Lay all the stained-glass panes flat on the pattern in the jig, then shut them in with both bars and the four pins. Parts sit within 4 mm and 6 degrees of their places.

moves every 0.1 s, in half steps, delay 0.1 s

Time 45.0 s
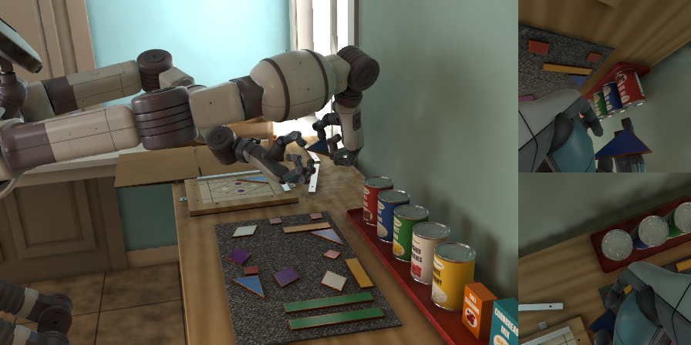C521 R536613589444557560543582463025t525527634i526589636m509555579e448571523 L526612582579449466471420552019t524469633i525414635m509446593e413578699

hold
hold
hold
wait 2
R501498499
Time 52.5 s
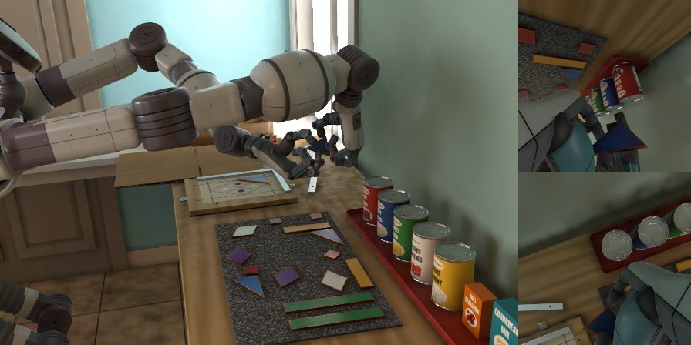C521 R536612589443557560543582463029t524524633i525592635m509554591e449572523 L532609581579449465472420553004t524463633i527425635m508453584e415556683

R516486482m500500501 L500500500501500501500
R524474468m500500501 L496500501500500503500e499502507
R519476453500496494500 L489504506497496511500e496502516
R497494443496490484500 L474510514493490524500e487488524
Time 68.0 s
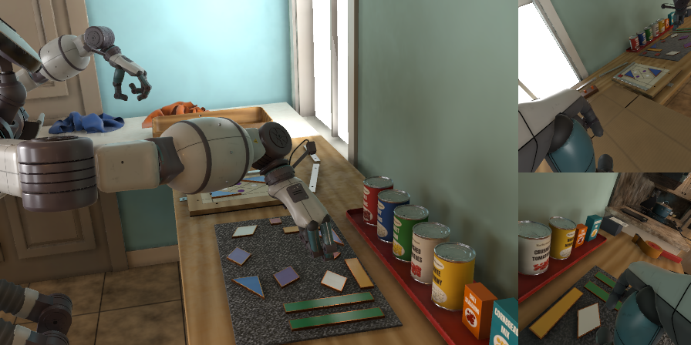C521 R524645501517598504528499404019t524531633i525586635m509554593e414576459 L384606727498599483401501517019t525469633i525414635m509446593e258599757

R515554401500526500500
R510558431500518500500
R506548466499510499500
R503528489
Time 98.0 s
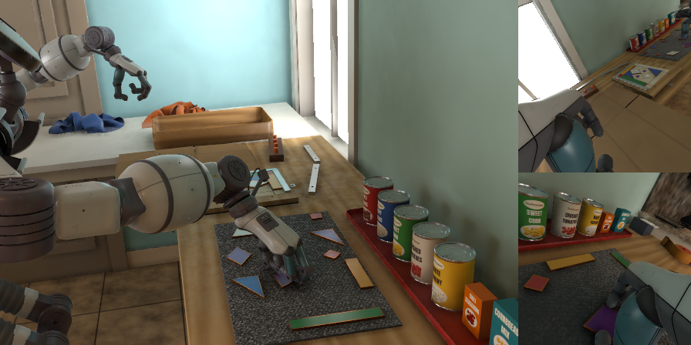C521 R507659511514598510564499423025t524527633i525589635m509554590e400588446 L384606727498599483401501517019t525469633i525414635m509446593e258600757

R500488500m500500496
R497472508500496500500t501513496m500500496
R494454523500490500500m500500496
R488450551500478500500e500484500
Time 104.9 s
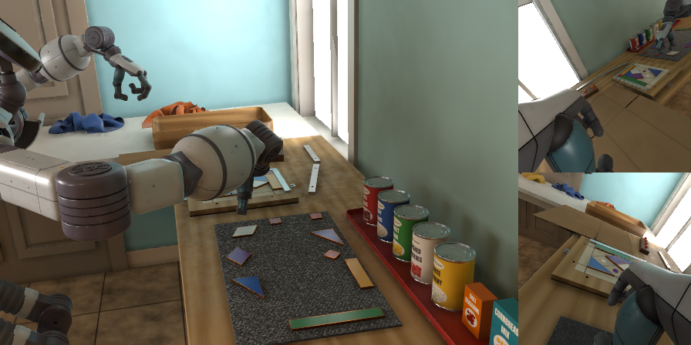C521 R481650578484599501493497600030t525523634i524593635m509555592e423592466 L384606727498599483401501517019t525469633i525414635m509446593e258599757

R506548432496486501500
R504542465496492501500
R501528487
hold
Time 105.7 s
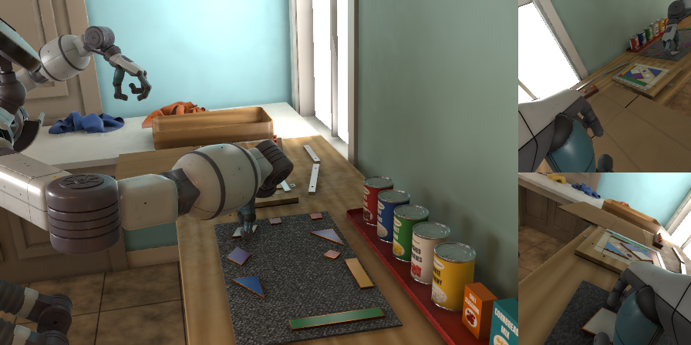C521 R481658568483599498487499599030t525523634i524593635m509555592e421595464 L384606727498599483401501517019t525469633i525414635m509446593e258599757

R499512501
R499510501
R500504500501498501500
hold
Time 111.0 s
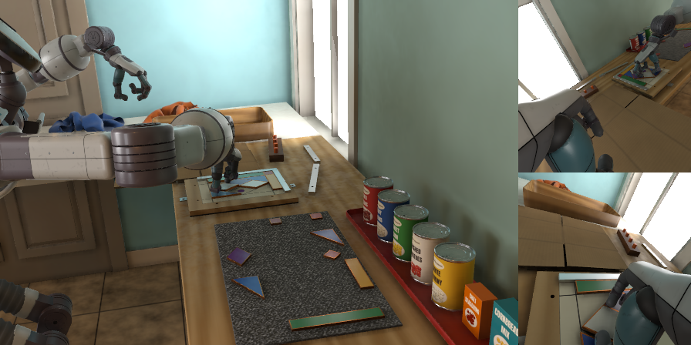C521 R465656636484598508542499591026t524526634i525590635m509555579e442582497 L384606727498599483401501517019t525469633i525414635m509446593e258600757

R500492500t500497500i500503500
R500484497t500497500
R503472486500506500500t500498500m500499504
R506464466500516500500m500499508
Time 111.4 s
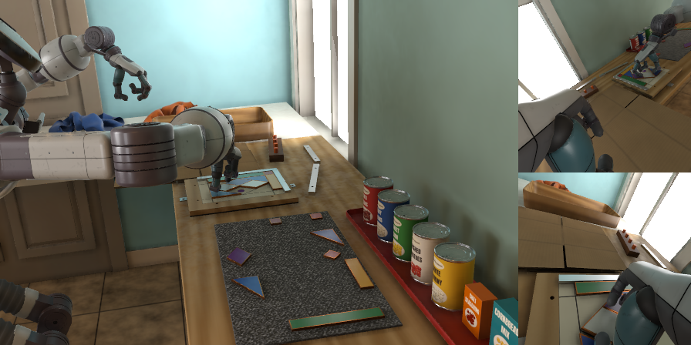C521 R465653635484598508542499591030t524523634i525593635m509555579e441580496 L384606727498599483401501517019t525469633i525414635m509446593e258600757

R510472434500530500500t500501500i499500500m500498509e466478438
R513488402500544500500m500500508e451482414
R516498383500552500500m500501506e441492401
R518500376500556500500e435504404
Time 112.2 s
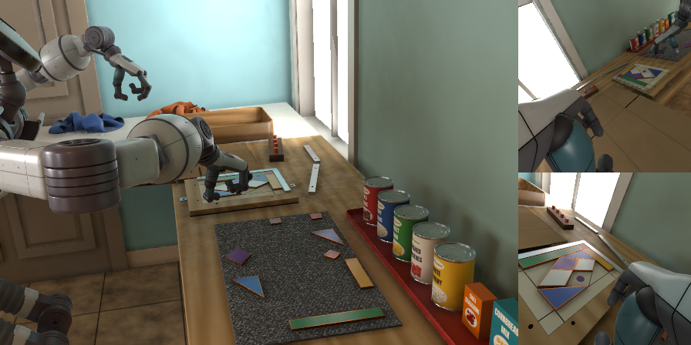C521 R472649594493598517589499545029t524524634i524593635m509555592e417581460 L384606727498598483401501517019t525469633i525414635m509446593e258600757

R518502376497558500500e435514437
R519500374497558500500e438514446
R518500376497558500500e442514453
R518502376496558501500e446514460
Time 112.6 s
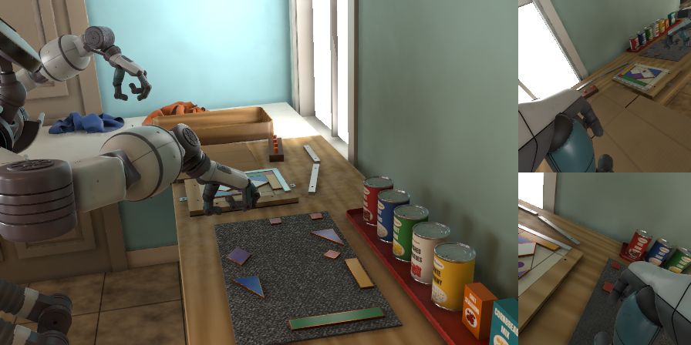C521 R476649567501598519600499504029t524524634i524593635m509555592e402584448 L384606727498599483401501517019t525469633i525414635m509446593e258600757

R517508378496556501500e452514466
R516516386496554501500e459514473
R513532411497542500500e473516484
R510544439497528500500e487514493
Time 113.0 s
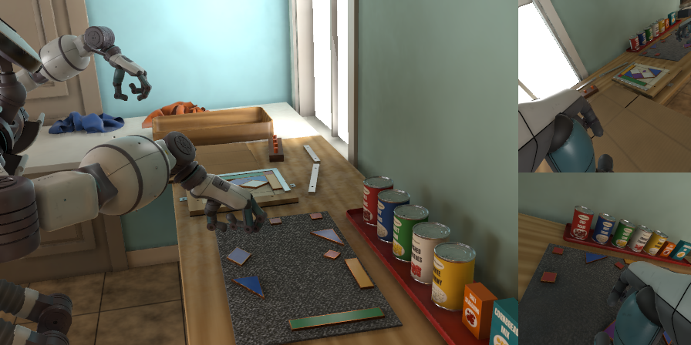C521 R479651543507598517594499465029t524524634i524593635m509555592e393587441 L384606727498599483401501517019t525469633i525414635m509446593e258600757

R506540469497516500500e500508500
R503526489
R500512500
hold
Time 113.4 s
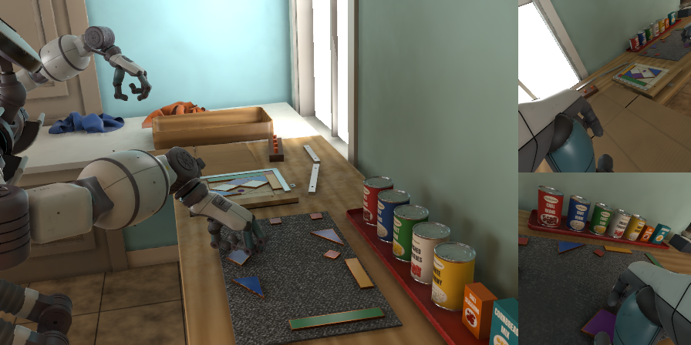C521 R480658537509598516590499456029t524524634i524593635m509555592e392589441 L384606727498599483401501517019t525469633i525414635m509446593e258600757

hold
hold
R500506500499500501500
R501512499
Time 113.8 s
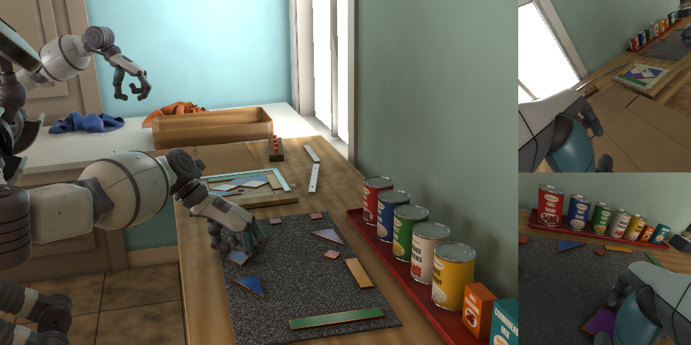C521 R480658537509598515590499456029t524524634i524593635m509555592e393589441 L384606727498599483401501517019t525469633i525414635m509446593e258600757

hold
hold
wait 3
Rt500503500i501496500
Rt500504500i501495500
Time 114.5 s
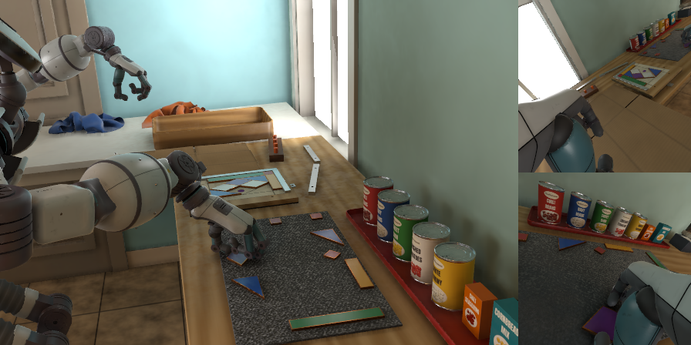C521 R480660537509598515590499456029t524524634i524592635m509555592e393589441 L384606727498599483401501517019t525469633i525414635m509446593e258600757

hold
Rt500504500i501495500
Rt500502499i500497499
Rt500506498i501493498m500500497
Rt500511496i501489495m500499496
Rt501512496i502488495
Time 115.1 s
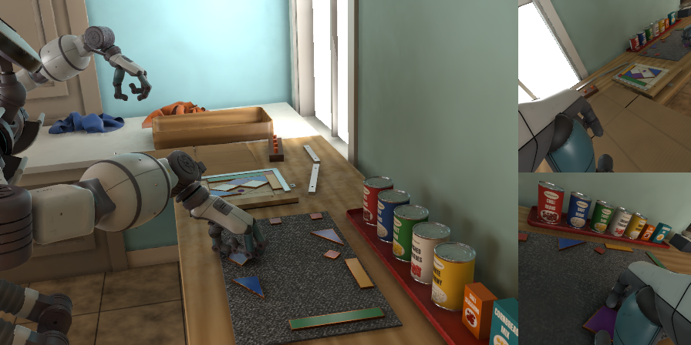C521 R480660537509598515590499456025t524526634i525589636m509555590e393589441 L384606727498599483401501517019t525469633i525414635m509446593e258600757

R499496501t501513496i502487495m500500496
R499488501m500500496
R500472508500494500500m500500496
R501454521500488500500m500500496
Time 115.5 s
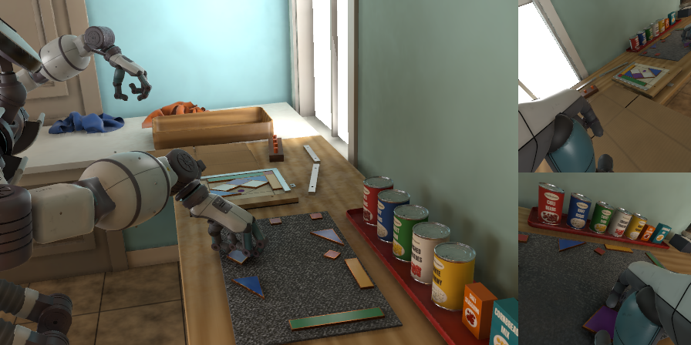C521 R480657537508598515590499457025t525526634i525589636m509554585e393589441 L384606727498599483401501517019t525469633i525414635m509446593e258600757

R500450551500474500500
R500464588500458500500m500500496e535480521
R500482616500444500500e552478536
R499494627500438500500m500501497e561480541
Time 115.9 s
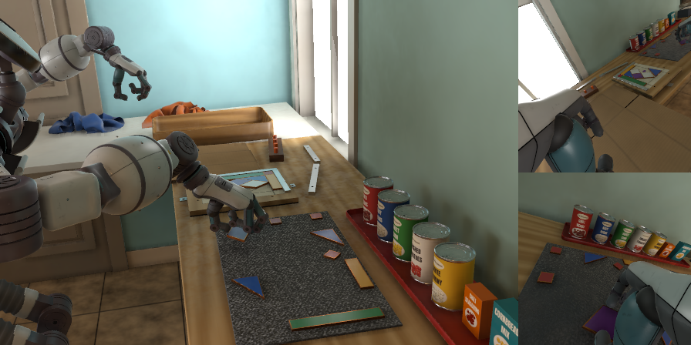C521 R480649554504599516599499484025t525526634i525589636m509554581e399585446 L384606727498599483401501517019t525469633i525414635m509446593e258600757

R498500632501436501500e565484548
R498500634501434501500e569484555
R499500633501434501500e573484563
R498500634503434500500e573484571
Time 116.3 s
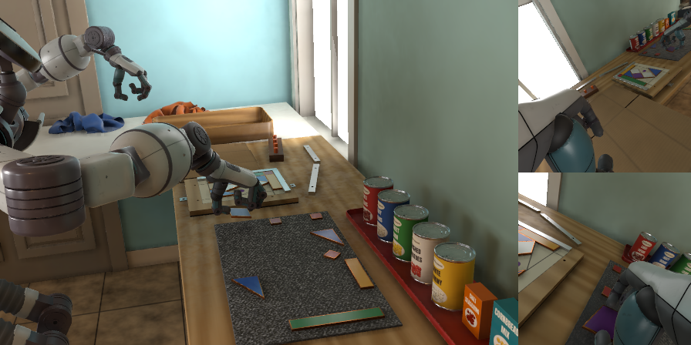C521 R479649581495599515595500531025t525526634i525589636m509555579e414581458 L384606727498599483401501517019t525469633i525414635m509446593e258600757

R498500634503434500500e575484578
R499500636503436500500e576484591
R499500636503436500500e575488598
R498500634501436501500e573502608
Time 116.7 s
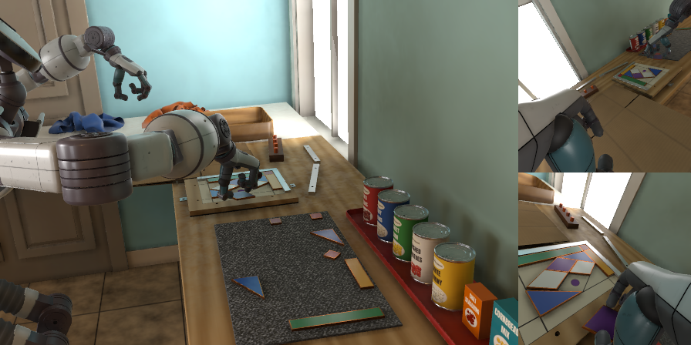C521 R478649610489599511571500571025t525526634i525589636m509555579e430577477 L384606727498599483401501517019t525469633i525414635m509446593e258600757

R498506620501442501500e563514601
R498510595504454501500e546518581
R500516559504472501500
R500518525503488500500
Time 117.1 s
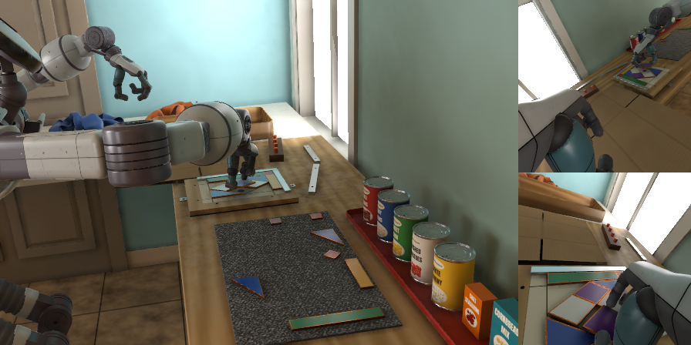C521 R478650630485599507543501590025t525526634i525589636m509555579e441580495 L385606727498599483401501517019t525469633i525414635m509446593e258600757

R497520506500496500500
R500508500
hold
hold
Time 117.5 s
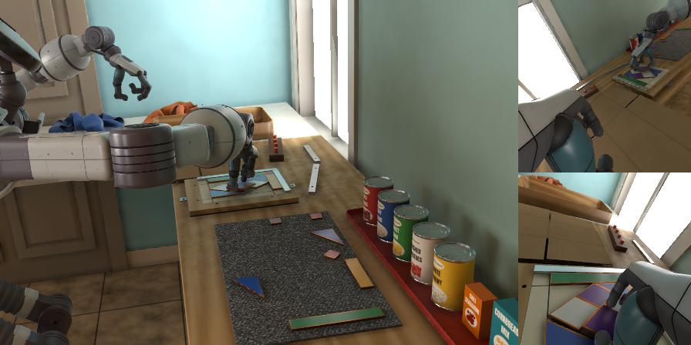C521 R478653631485599506541501591025t525526634i525589636m509555579e441582496 L384606727498599483401501517019t525469633i525414635m509446593e258600757

hold
R501504499
R501510499501500499500
R500512497
R500510497
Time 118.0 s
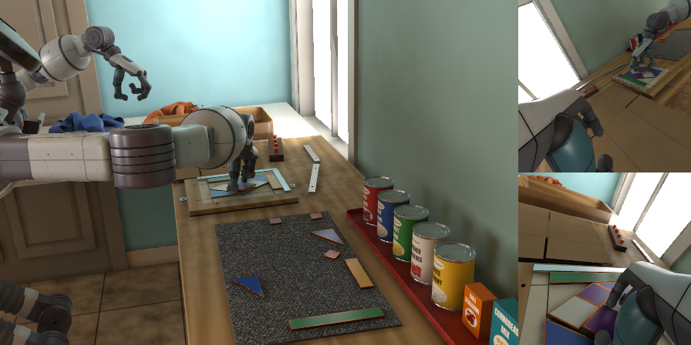C521 R478654630485599507541500591025t525526634i525589636m509555579e441583495 L384606727498599483401501517019t525469633i525414635m509446593e258600757

R499506499
R497502503
R497500503
hold
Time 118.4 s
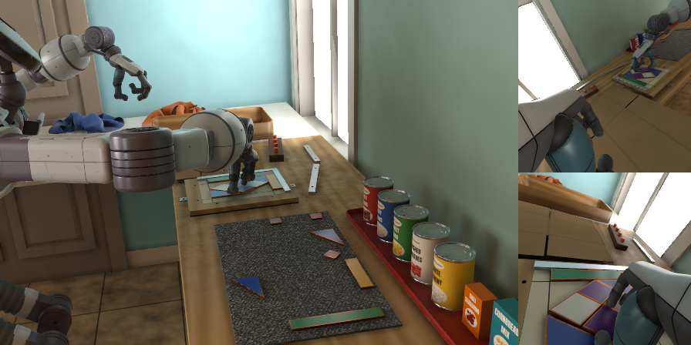C521 R478655630485599507541500591025t525526634i525589636m509555579e441583495 L384606727498599483401501517019t525469633i525414635m509446593e258600757

hold
R500500500t500510497i501490497
R500502500t500503499i500497499
Rt500499500i500501500
hold
Rt500498500i500501500
R500498500t500498500i500502500
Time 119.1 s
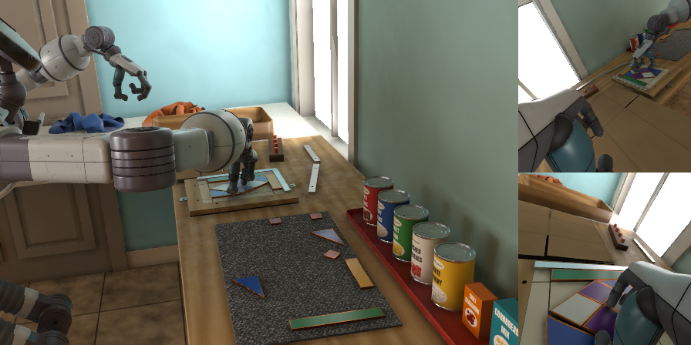C521 R478656630485599507541500591026t524526634i525589636m509555579e441583496 L384606727498599483401501517019t525469633i525414635m509446593e258600757

R500492500t500497501i500503500
R501484499t500498500m500499503
R510472487500504500500t500499500m500500507
R523466472500506500500m500498509e487484476
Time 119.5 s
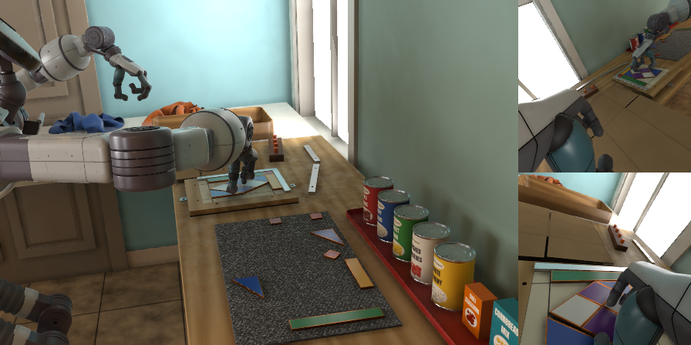C521 R478653630485599507541500591030t524523634i525592636m509555581e441582495 L384606727498599483401501517019t525469633i525414635m509446593e258600757

R543474444500510500500t500501499m500499509e482492465
R561490420501514501500m500500507e473502448
R574498404501516501500e471506445
R578500400500518500500e471510448
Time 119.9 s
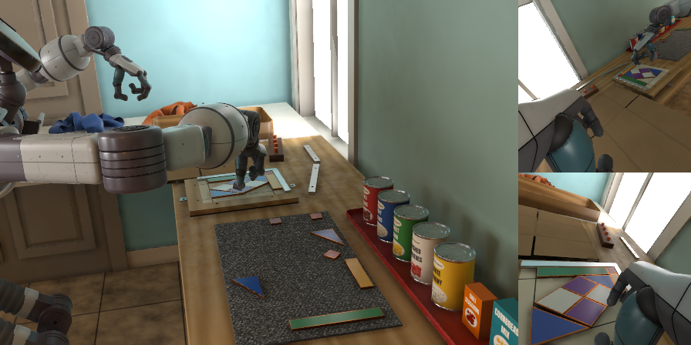C521 R488649617486599509549499587029t524524633i525592636m509554591e436582485 L384606727498599483401501517019t525469633i525414635m509446593e258600757

R580498401500518500500e473506456
R578502400500518500500e475506460
R578500400500518500500e478506466
R577504399500520500500e478512466
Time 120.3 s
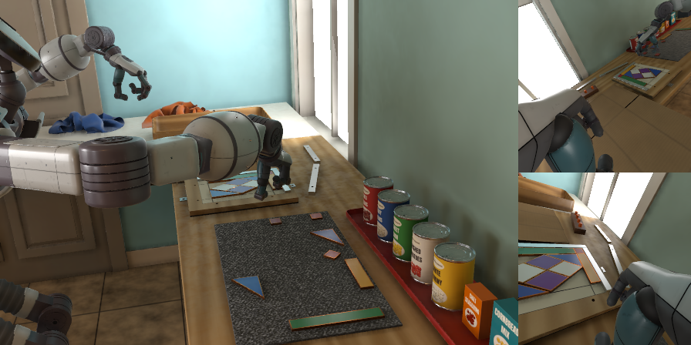C521 R505649596487598511560499580029t524524633i525592636m509554592e430583476 L384606727498599483401501517019t525469633i525414635m509446593e258599757

R580500399499520499500e480510472
R578502400499518499500e486506480
R578502403499518499500e487504484
R571514407499516499500e493512490
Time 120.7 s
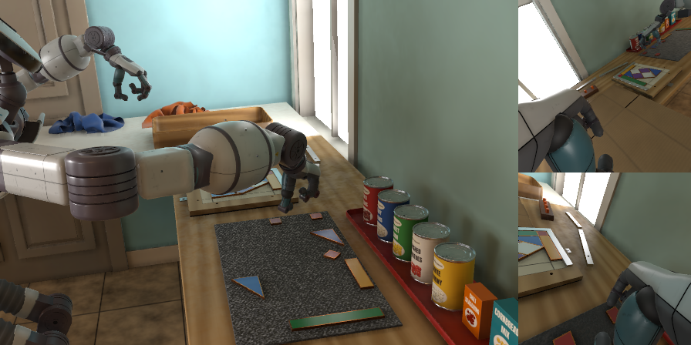C521 R521649575488598513570499571029t524524633i525592636m509554592e427585472 L384606727498599483401501517019t525469633i525414635m509446593e258600757

R557530427500514500500e499520496
R540544449500510500500e499518499
R521540473
R507524490499502499500
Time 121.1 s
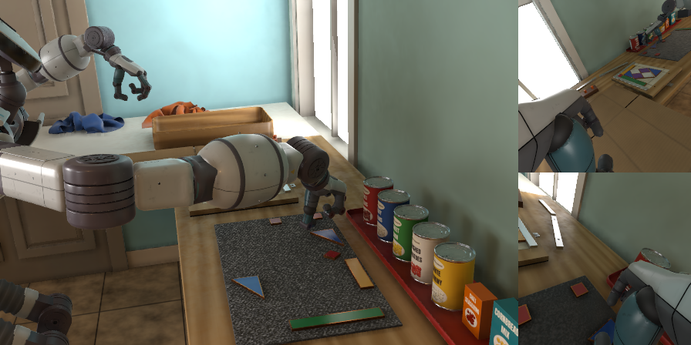C521 R532655561489598515576499565029t524524633i525592636m509554592e427589471 L385606727498599483401501517019t525469633i525414635m509446593e258599757

R500512500
hold
hold
hold
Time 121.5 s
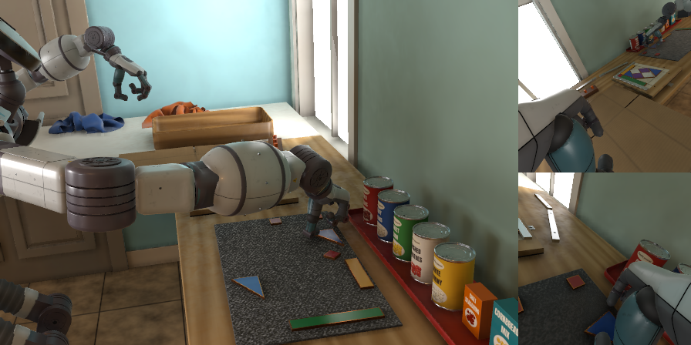C521 R533658560489598514577499564029t524524633i525592636m509554592e427590471 L384606727498599483401501517019t525469633i525414635m509446593e258599757

R500508500
R499512501499500499500
R499510501
hold
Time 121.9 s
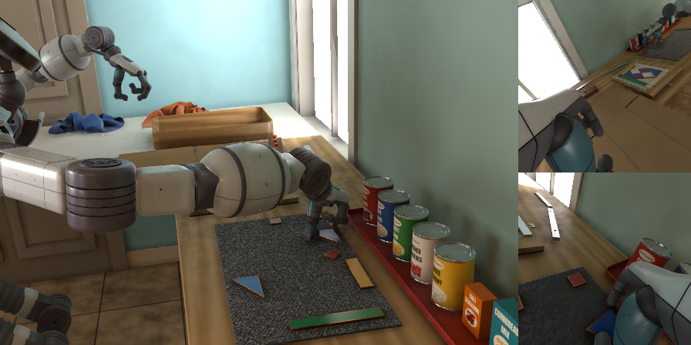C521 R533659561490599514577499564029t524524633i525592636m509554592e427590471 L384606727498599483401501517019t525469633i525414635m509446593e258599757

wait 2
Rt500503500i500497499
Rt500505500i500495499
Ri500496500
Rt500504500i501495500
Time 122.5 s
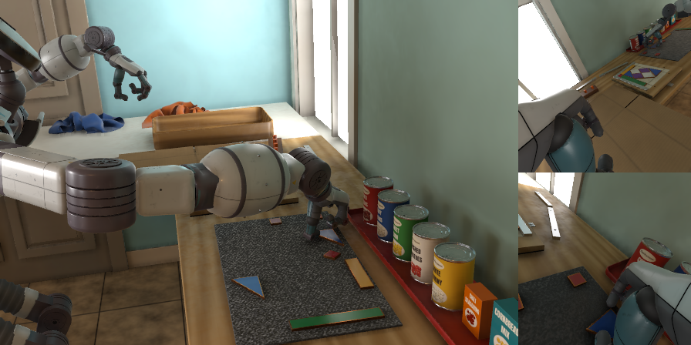C521 R533659560490599514577499564025t524527633i525589635m509554592e427590471 L384606727498599483401501517019t525469633i525414635m509446593e258599757

Rt500503499i500497499
Rt501510497i502489496m500500497
Rt501518494i503482492m500499496
Rt502520494i504480492
Rt502521493m500500496
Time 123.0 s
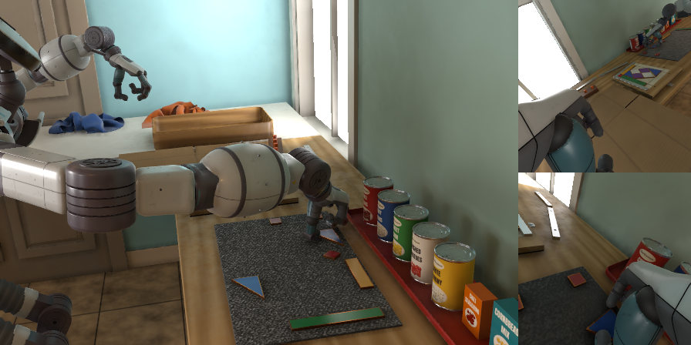C521 R533659560490599514577499564024t524527634i525589635m509554589e427590471 L384606727498599483401501517019t525469633i525414635m509446593e258599757

Ri503479491m500500496
R500502500m500500496
Rm500500496
hold
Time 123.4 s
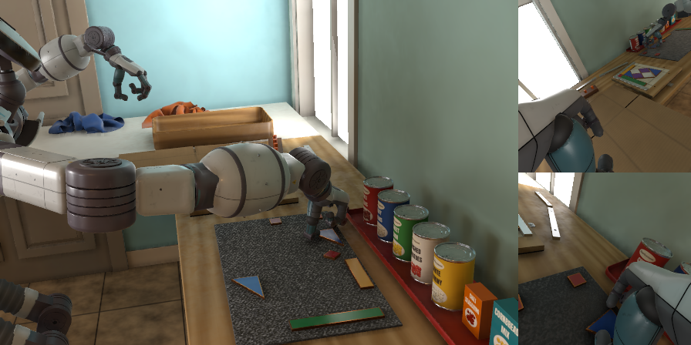C521 R533659560490599513577499564024t525527634i525589635m509554584e427590471 L384606727498599483401501517019t525469633i525414635m509446593e258599757

R500498500m500500496
R500490500
R497474506500504500500
R493454516500510500500m500501498
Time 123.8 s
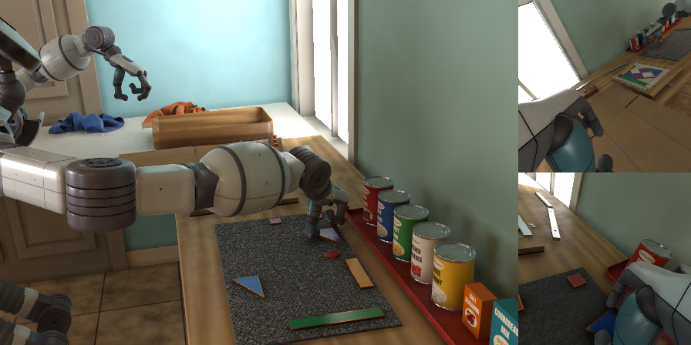C521 R532657561490599514577499564024t525527634i525589635m509554580e427589471 L385606727498599483401501517019t525469633i525414635m509446593e258599757

R483450534500522500500
R471462554500534500500e496452499
R466478568500542500500e501454507
R463488573500546500500e510468516
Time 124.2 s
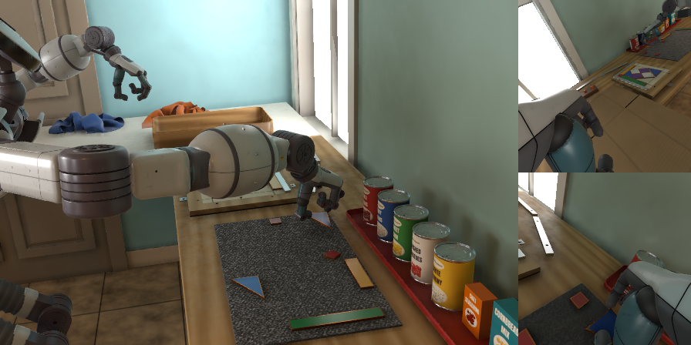C521 R527649571493599516589499545025t525527634i525589635m509555579e426581471 L384606727498599483401501517019t525469633i525414635m509446593e258600757

R461494575500548500500e515482527 Le497500500
R460502576499550501500e528482540
R459498583500554500500
R453502592500560500500
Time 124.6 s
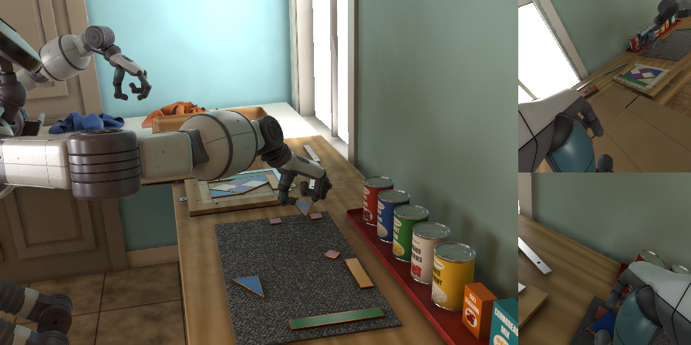C521 R519649587499598517600499510025t525527634i525589635m509555579e431577478 L384606727498599483401501517019t525469633i525414635m509446593e258600757

R451500599497564500500e553482594
R450500603497564500500e559478619
R449500604499566501500e559480636
R447502603499566501500e555486649
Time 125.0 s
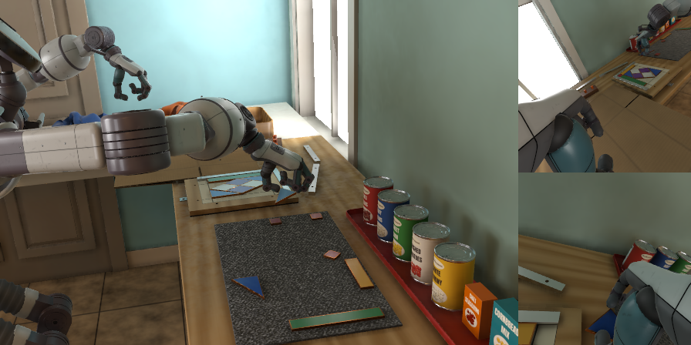C521 R509648607508598517593499464025t525527634i525589635m509555579e442574501 L384606727498599483401501517019t525469633i525414635m509446593e258599757

R447502603497566503500e546492657
R450504597497562503500e536502653
R459508580497550503500e524510626
R471518556497536503500e514516591
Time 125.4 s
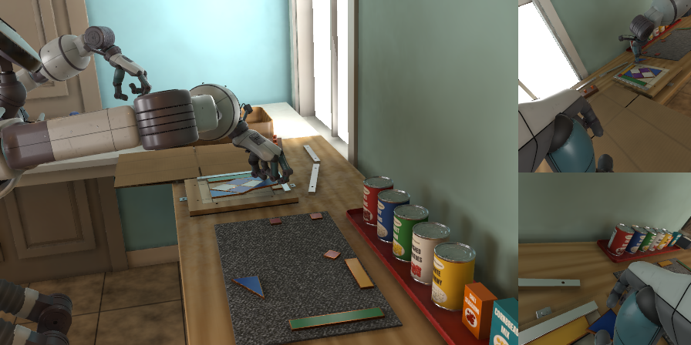C521 R500649627514598512569499428025t525527634i525589635m509555579e450574530 L384606727498599483401501517019t525469633i525414635m509446593e258599757

R486520528499520501500
R493522510
R499512501
hold
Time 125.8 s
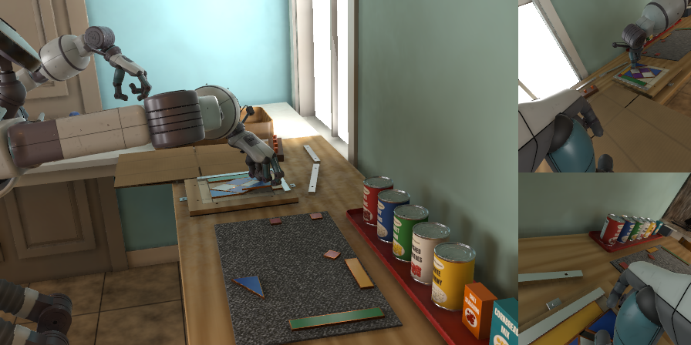C521 R498653630514598510563499422025t525527634i525589635m509555579e451576537 L384606727498599483401501517019t525469633i525414635m509446593e258599757

hold
hold
hold
R500504500
R500506500
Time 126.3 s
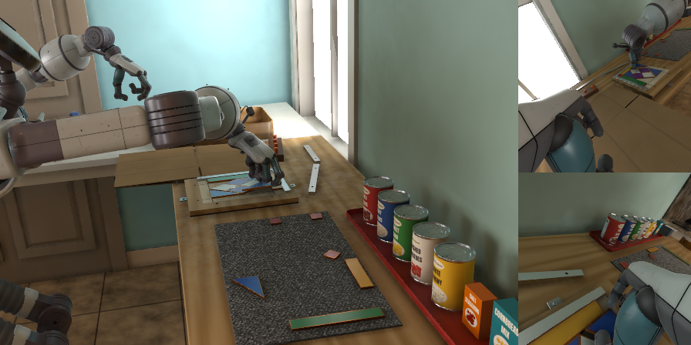C521 R498653630514598510563499422025t525527634i525589635m509555579e451576537 L384606727498599483401501517019t525469633i525414635m509446593e258599757

R500510500499498499500
R499512501
R500510503
R501504504
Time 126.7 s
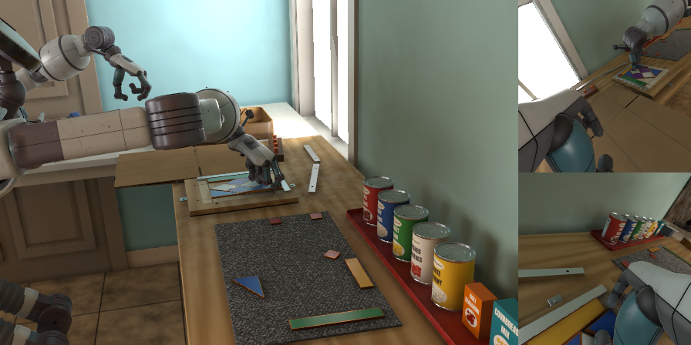C521 R498655631515598510564498423025t525527634i525589635m509555579e451578538 L384606727498599483401501517019t525469633i525414635m509446593e258599757

R501500504
R501500504
hold
hold
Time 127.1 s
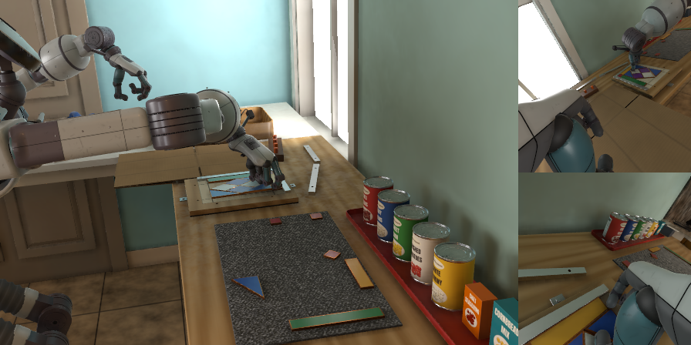C521 R498655631515598510564498423025t525527634i525589635m509555579e451578538 L384606727498599483401501517019t525469633i525414635m509446593e258599757

hold
Rt500511497i502489497
R500502500t499500500i500499500
Rt500499500i500501500
hold
Rt501498500i500502500
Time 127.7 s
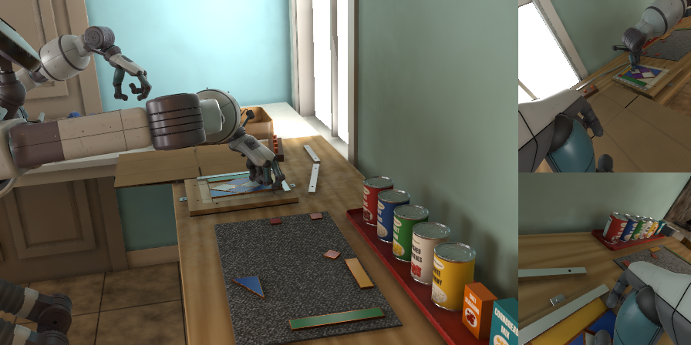C521 R498655631515598510564498423025t524526634i525589636m509555579e451578538 L384606727498599483401501517019t525469633i525414635m509446593e258599757

R500500500t500497500
R499492501t500496501i499503500
R499482499500498500500t500496501
R499470482500492500500t500499500i500502500m500499505e496478476
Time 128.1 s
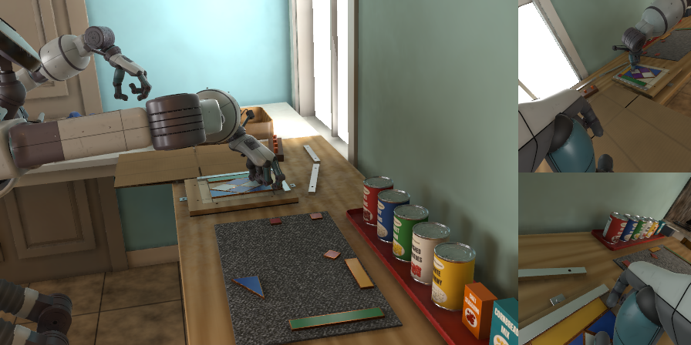C521 R498654632514598510564498423030t525523634i524592636m509555579e451577538 L384606727498599483401501517019t525469633i525414635m509446593e258599757

R497466458500486500500m500499508e490468442
R493474422500474500500m500498509e482474391
R491488391500462500500t499501499m500500508e472484353
R489500370500454500500m500501506e455496330
